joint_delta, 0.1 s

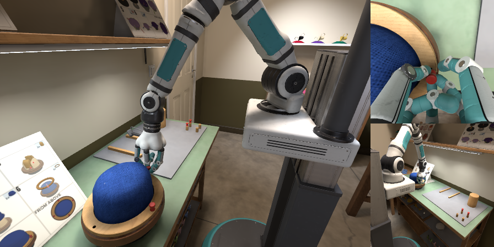R joints -27 34 118 20 24 161, 472 252 917, 2 17 -99, -88 -46 -10, 8, tips 0 -17 149, 28 -9 146, 8 7 146, -5 6 146, 20 7 93. Torso joints 767. Base. Camera 167 740 1349, 30 -86 -40, -94 -34 2

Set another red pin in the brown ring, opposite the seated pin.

R500504496512500489492t500513494i500500500m493494495r507495495l500501500 B500500500
